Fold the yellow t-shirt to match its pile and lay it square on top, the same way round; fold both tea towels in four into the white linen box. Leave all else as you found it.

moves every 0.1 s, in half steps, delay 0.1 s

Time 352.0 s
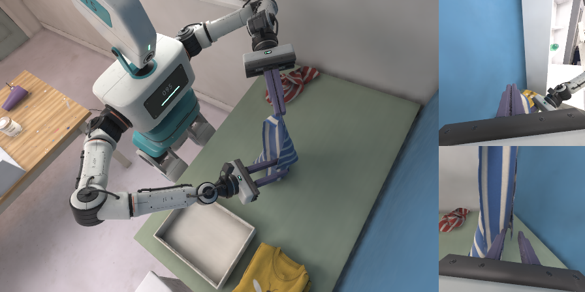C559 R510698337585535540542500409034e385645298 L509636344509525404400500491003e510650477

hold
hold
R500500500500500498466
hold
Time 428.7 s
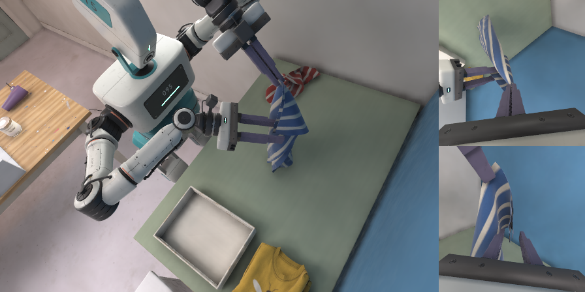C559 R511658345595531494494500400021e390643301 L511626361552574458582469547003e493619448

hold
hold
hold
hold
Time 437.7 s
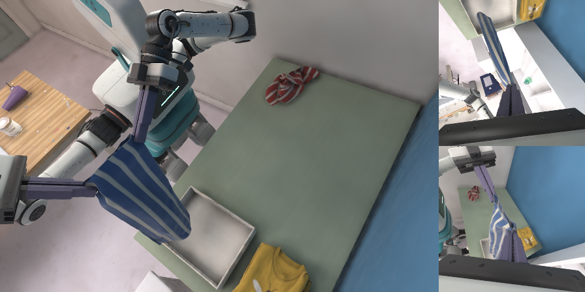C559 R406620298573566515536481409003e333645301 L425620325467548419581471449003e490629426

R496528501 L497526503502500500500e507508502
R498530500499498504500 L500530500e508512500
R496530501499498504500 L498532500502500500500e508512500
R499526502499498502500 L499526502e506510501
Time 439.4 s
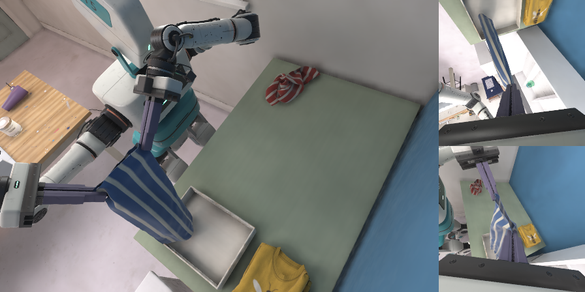C559 R405629298570569516539481410003e330651302 L425629326467550420581472448003e492633427

R498502500501492504500 L500500502
R499504502501490506500 L500500502500500502500
R499504504501488506500 L499500504
R499504504501486506500e508482500 L499500504499500502500
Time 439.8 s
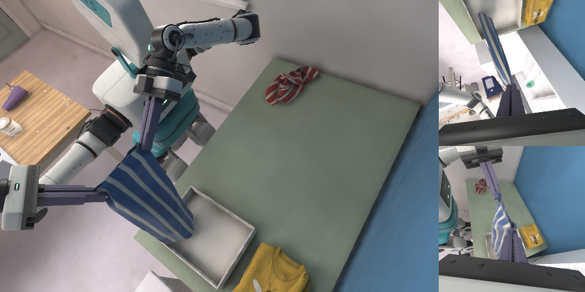C559 R405630299566572522547484413003e332649301 L425629326466550420581473448003e493633427

R499504502501486506500e499476506 L499500504499500504500
R497502503499486506500e496472509
R497502505500486508500e497470511 L499500502500500502500
R497504505502486508500e495470514 L497502505500500502500
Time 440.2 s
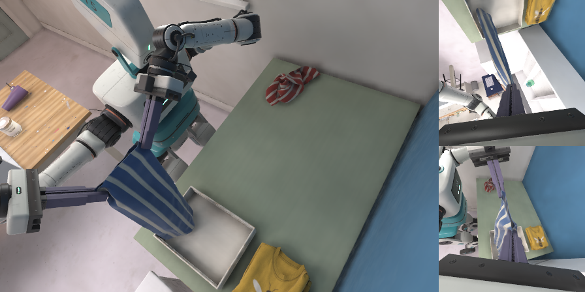C559 R404630299559575529557487419003e332643303 L424629327465549420582474449003e493634428

R497504503501486506500e495468514 L499502504500500502500
R499504502501486506500e496466515 L499500502499500502500
R499504502502486508500e498466517 L497500503499500504500
R499506502502486508500e500464518 L499502504
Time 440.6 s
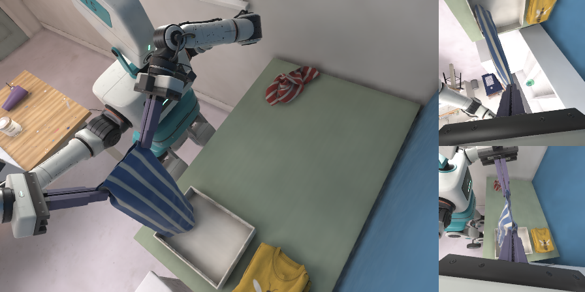C559 R404631300552577537566491425003e331636306 L424630328464548420582476449003e494635428

R499506502501488506500e500466516 L499500504500500502500
R500502502 L499500502500500502500
R500500502500498500500
hold
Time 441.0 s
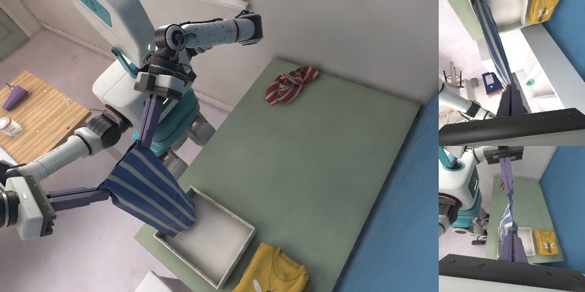C559 R404632301548578540570493429003e331632309 L424630328463547420583477449003e495635429

hold
L500500502
hold
hold
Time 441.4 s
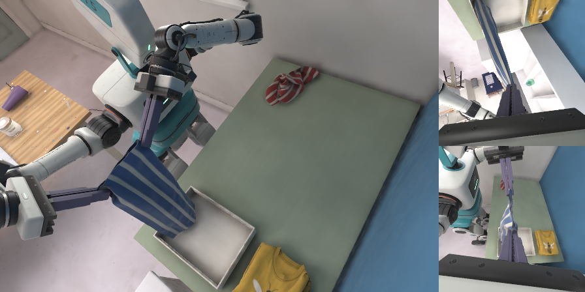C559 R404632301548578540570494429003e331632309 L424630329463547420583477449003e495635429

hold
hold
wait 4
R495500503502502500500 L495500503
R490500509501504498500 L489500507
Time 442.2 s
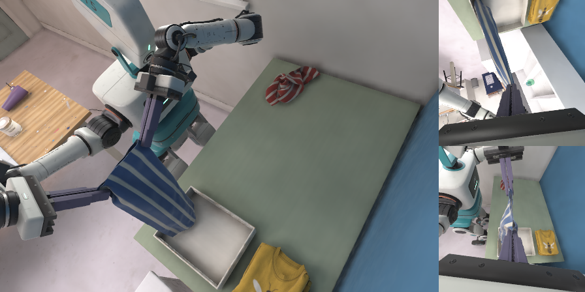C559 R403632301548578540570494428003e330632308 L423630329463547420583477449003e495635429

R486500512501508494500 L484500512500500502500
R482500512500510492500 L483500514
R484500512502512491500 L484500512500502502500
R488500511502512491500 L486502510
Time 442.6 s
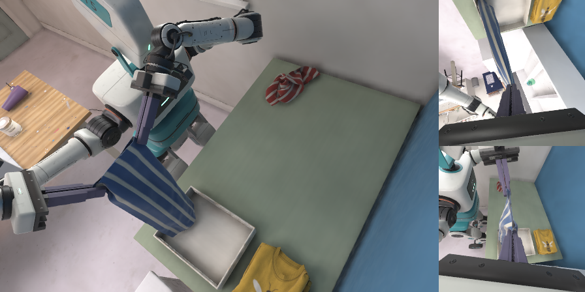C559 R400632303555575536563490423003e326641307 L420630331463547420583478448003e495634429

R492502508502512493500 L489502507500502502500
R493502506502512493500 L491502506
R495502503502512491500 L495502505
R497502503500510492500 L499502502502500501500
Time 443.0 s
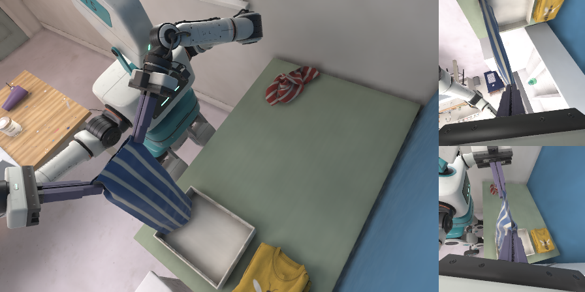C559 R398633305563571531555488417003e323648306 L418630333461547421583479448003e495634429

R500504500501508496500 L500504500
R502506500501506498500 L502508500
R505512495500504500500 L505512497501500498500
R508518492499502502500 L510516491501500496500
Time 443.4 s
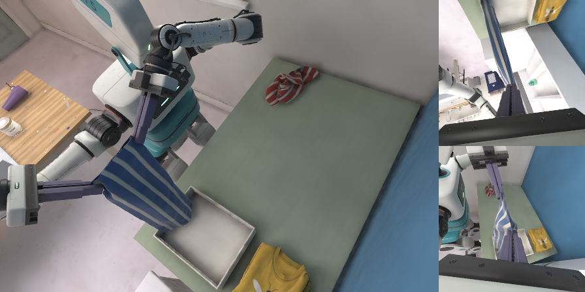C559 R399634305566569528551487415003e322652306 L418632333462548421583480447003e495635429

R514522488497500503500 L514522488503498495500
R517524486497500503500e507506494 L518526488503498495500
R522528482498494507500e516500490 L522528482501498494500
R529530476498486509500e524486488 L531528476501496494500
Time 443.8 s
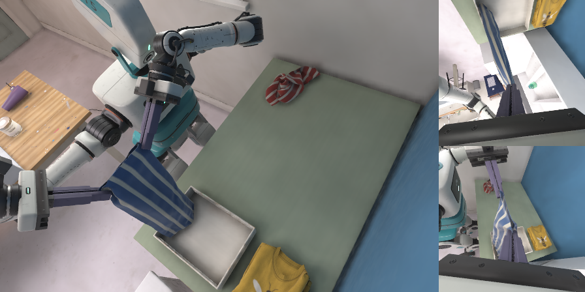C559 R402640302563572528553487416003e324653305 L422637329465551421582477448003e495637428

R536532471496482509500 L539532472501496494500
R541534467496482509500 L544534469500496492500
R543534467496486507500 L544536469500496492500
R541534467495490503500 L542536469500496492500
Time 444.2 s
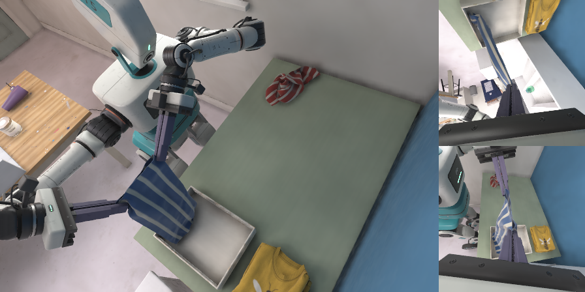C559 R411647295553577535565489424003e331647302 L431645323470553421582472450003e497641428

R540536470494496499500 L540536470498496492500
R540538470493500498500 L540536470498496490500
R540538470493500498500 L540538470498494490500e504512501
R540538468495500497500 L538540470498494492500e504512501
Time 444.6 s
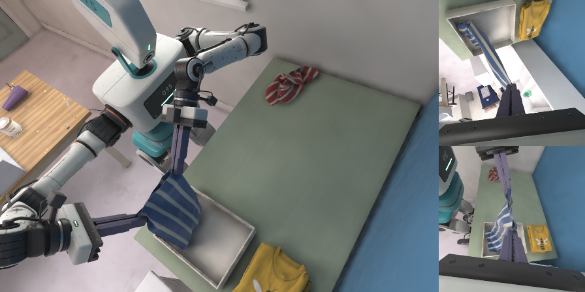C559 R420656288553578532566486426003e334647301 L440653316476554419582466453003e498645427

R540540468495500495500 L540540470498496490500
R540540470495500495500 L540540470498496490500
R540540470495502495500 L538540470496496491500
R540540470493502496500 L540542472496496491500
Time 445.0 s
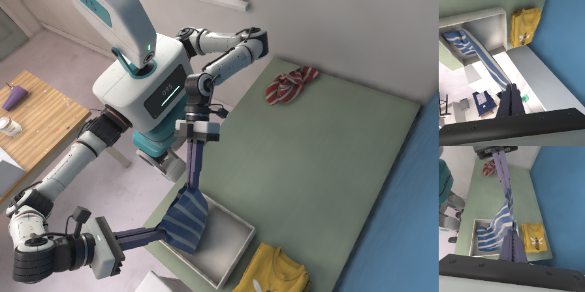C559 R430665281555578530566481427003e338648299 L449662309482553417581460457003e499649426

R538542470493502496500 L539542472498496492500
R538544470495502495500e515498494 L539544472500496492500
R538544468495502495500 L538544470498496492500
R538542470495504495500 L539546472498496490500
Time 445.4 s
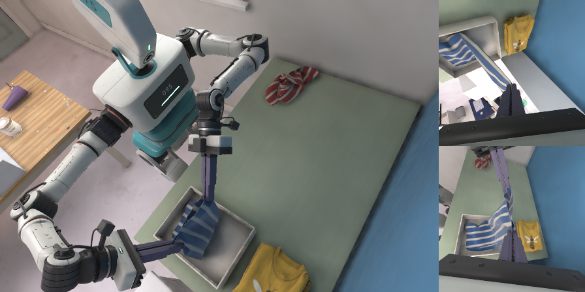C559 R438674274558577526564476427003e341648298 L458672303488553416579454459003e499654425

R538546470495504495500 L537546473498498490500
R538546470495502495500 L537546473500498492500e495518489
R538548470495502495500 L536548471500496492500e496518493
R537546473493502496500 L537548473498496492500e496518493
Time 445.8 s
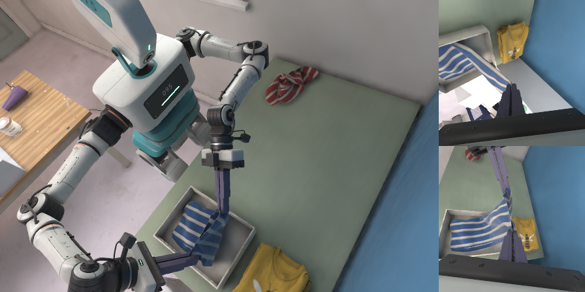C559 R447685268561576522562472427003e346649296 L466683296493554416577449461003e498659422

R527538477495502495500 L530540478499498494500
R519528485497502497500 L521526485499498496500
R510512491 L511512493499498496500
R503502497498502499500
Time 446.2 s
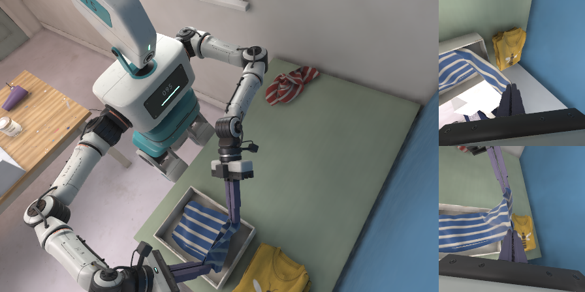C559 R452691264563575520561469427003e349651295 L471689293496553415575446463003e497662421

hold
L500500500
hold
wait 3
R498508500500498502500 L498506500501502498500
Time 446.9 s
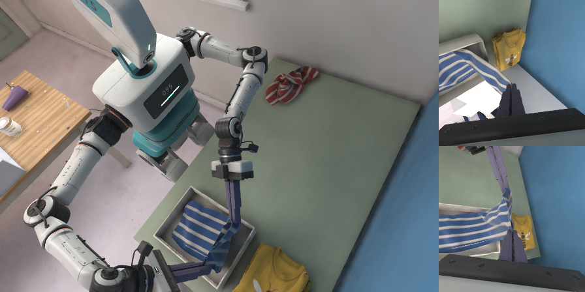C559 R452691264563575519560468427003e349651295 L471689293497553415575445463003e497662421

R495516503501498504500 L498516500504504493500
R493526504501500506500 L496526501505508488500
R489532505502500508500 L493530504507510486500
R485534508502500510500 L489534507508508484500
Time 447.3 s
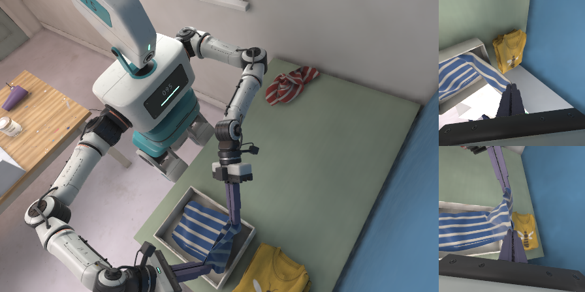C559 R450696265560578520562471427003e349652295 L470694293496557418568442457003e496662420

R482532511502500510500 L485532508508508484500
R480530513502498508500 L483532508509510486500
R480530513502498508500 L482530511509512486500
R477530516500496508500 L479530515509512486500
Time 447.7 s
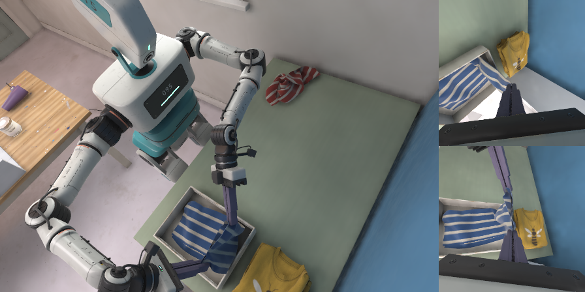C559 R446703268554581522564477427003e347653295 L467702295497562422558437448003e495662418

R472528519500496508500 L474528519511512485500
R468526522502498508500 L468526522511512485500
R466526523502496508500 L464526523511512485500
R467526524499496506500e473504507 L465526525511512487500e490486492
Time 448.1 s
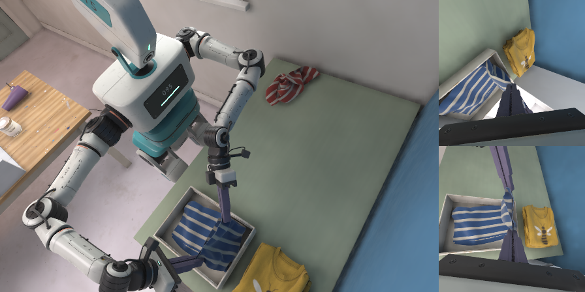C559 R439709272549584523567481429003e342655296 L460708300498569427545436438003e494661417

R467526524499496506500 L463526525511514487500e492486494
R467526524500496508500 L463526527511514487500e492488494
R466528523500496508500 L465526525509514487500
R468528522502496508500 L466530523509514487500
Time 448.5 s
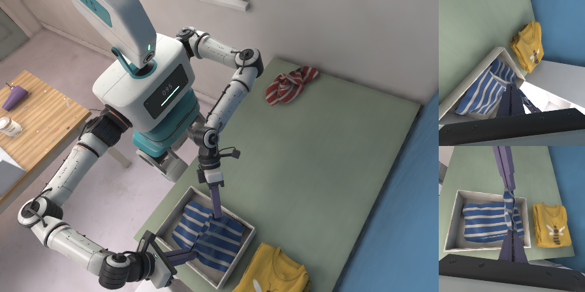C559 R432716277544587524570484431003e336657298 L452714306498574433531437429003e492658415

R468528522502498508500 L466530523509514487500
R468530522500498508500 L466528523507516488500
R468530520499496506500 L467528524507516488500
R470530522499496506500 L469530524507514488500
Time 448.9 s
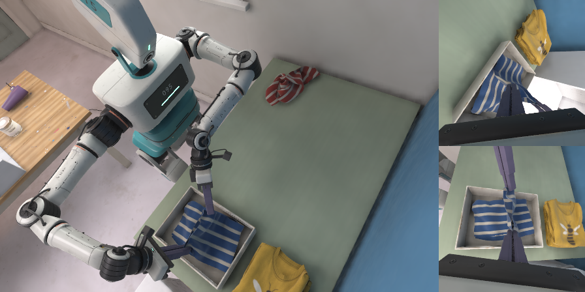C559 R425722282538589525572488432003e332660299 L444720311498578438517439422003e490658413

R470530522500496508500 L468530522507514488500
R472530519502496508500 L468528522507516488500
R472530519502498508500 L470528520507516488500
R474530519499498506500 L472528519508516490500
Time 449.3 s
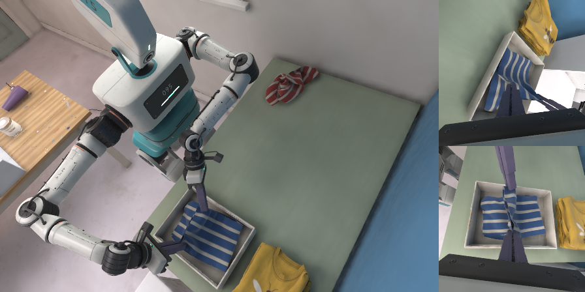C559 R418729287533591526574492433003e328663301 L437727315498582443502443418003e487658410

R474528519499496506500 L472528519508514490500
R476528518499496506500 L474528519506514490500
R477530516499498506500 L474528519506514490500
R477528516499498506500 L478526518506514492500e487496491
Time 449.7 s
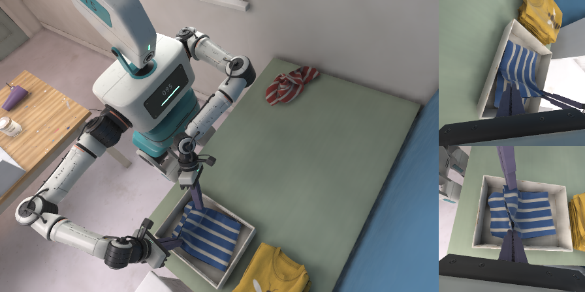C559 R413735290528592526576495435003e325665303 L431733320499585447488447416003e484659408

R477528516499496506500 L477526516506514492500
R479528515 L477526516506514492500
R481526515501498504500 L479524515506514492500
R486520512501498504500 L484520512506510492500
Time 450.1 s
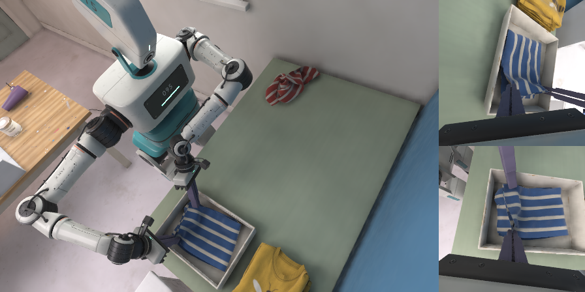C559 R408742294524593526577497437003e323666304 L426738323498587451476452416003e481659405

R491514506499498504500 L489514507505508495500
R495508503 L493508504
hold
hold
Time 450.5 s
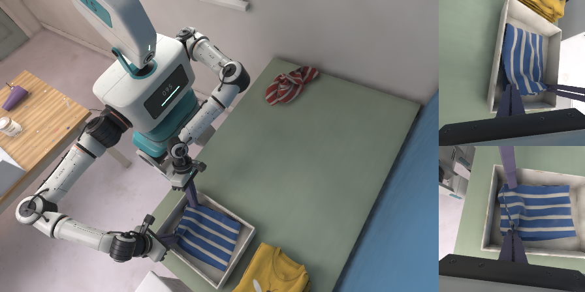C559 R407744295523594526578499437003e323667304 L425740324498588453472455415003e479660404

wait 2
R500500500
R500500500500500500510 L500500500500500500504
R498500500500500500504
R496500501500500500509 L500500500500500500509
R497500503
R499500502500498500507 L499500502500500500508
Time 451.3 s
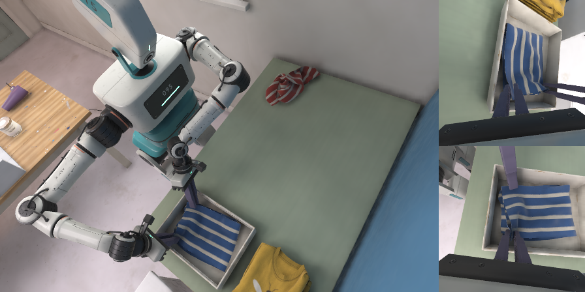C559 R406744295523594526578498437013e322667305 L425740324498588453472455415012e479660404

R499500502
R494496501500500500516 L499496502
R492490500 L497490505
R489478497 L498478509500500500503
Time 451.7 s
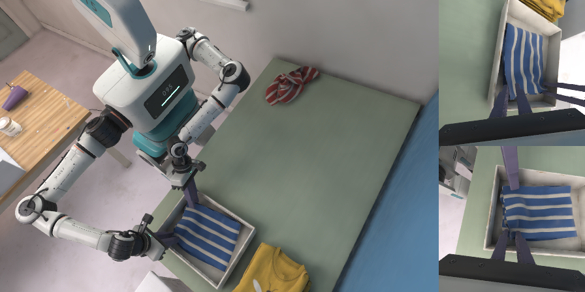C559 R405743295523594526578498438021e321667305 L424739325498588453472455415020e479659404

R486464493 L499464515
R486454493500500500503 L500456518
R486448493 L503452520
R490450494502500500500 L507454519502498500504
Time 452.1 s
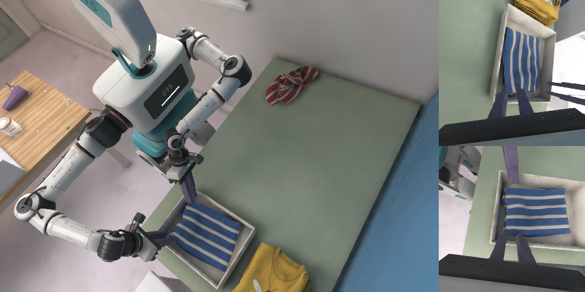C559 R402733294523594526578498437024e318668307 L424730329498588453472454416023e482654407

R497456497501502498500 L513460520504496499500
R502458500501504496505 L520464522506494499503
R505458503502506493500 L523464527508492498500
R507458504502506493503 L531466534510490500503e513468521
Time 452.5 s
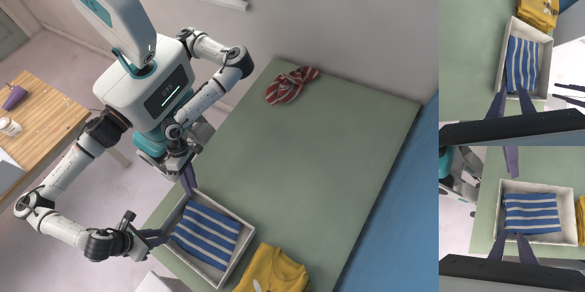C559 R402723294527593526576496435029e316669308 L428722334501590456475458413030e485648411

R512460505502506493500 L536466539510492500500
R514460507502506493504 L543466543510492500503
R518458508502506493500 L549466548510490500500
R521456511502506493503 L553468551510490498503
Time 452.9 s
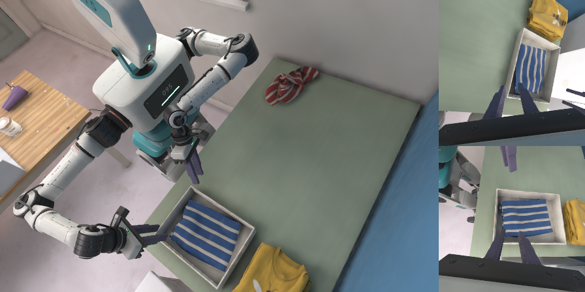C559 R405714295533591526572493431036e316669309 L438714344504593463482465408036e490642418

R526458512502504493500 L558468554510492498500
R525462510502504493500 L555472548508492500500
R520472507503504495500 L544480539506494501500
R512482505501502496500 L528488524504496499500
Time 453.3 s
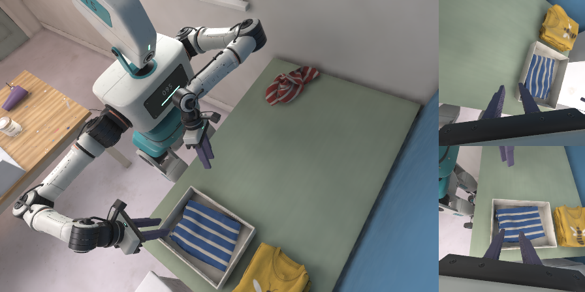C559 R410706297538589526570491429039e318667307 L449708354506595468487469406039e497640429

R505492503 Le500488510
L502500501
L500500500502500500500
hold
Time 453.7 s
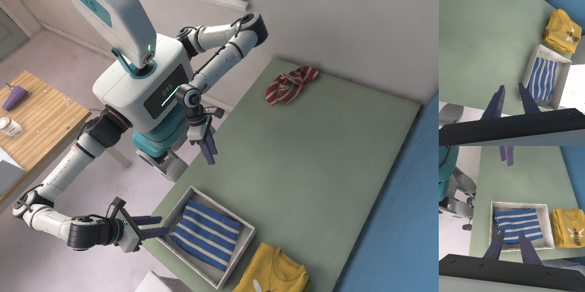C559 R411705298539588526569490429039e318667307 L451707355507595470487471405039e497638431

hold
R506496501503500497500 L511500512501504498500
R517488504505502495500 L525500525503510497500
R527482508506502492500 L537502541505516497500
